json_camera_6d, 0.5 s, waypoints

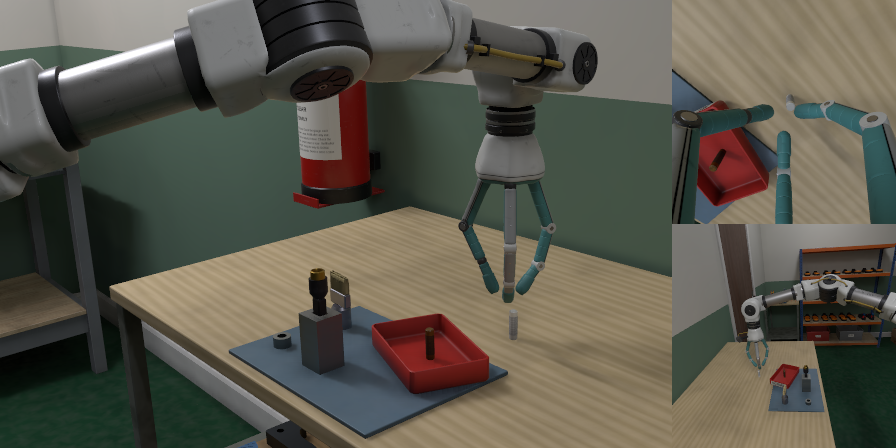R 221 82 1101, 4 96 28, 78 15 -61, 25, tips 0 -19 199, 17 9 199, -17 10 200. Base. Camera 476, -5 -96 -28
{"arm": {"position": [0.221, 0.082, 1.101], "rotation": [0.630, -0.241, 0.738, 0.775, 0.146, -0.614], "gripper": 0.025, "thumb": [0.000, -0.019, 0.199], "index": [0.017, 0.009, 0.199], "middle": [-0.017, 0.010, 0.200]}, "base": [0.000, 0.000, 0.000]}

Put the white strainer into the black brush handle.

{"arm": {"position": [0.228, 0.089, 1.105], "rotation": [0.629, -0.251, 0.736, 0.775, 0.141, -0.616], "gripper": 0.025, "thumb": [0.000, -0.019, 0.199], "index": [0.016, 0.009, 0.199], "middle": [-0.016, 0.009, 0.200]}, "base": [0.000, 0.000, 0.000]}
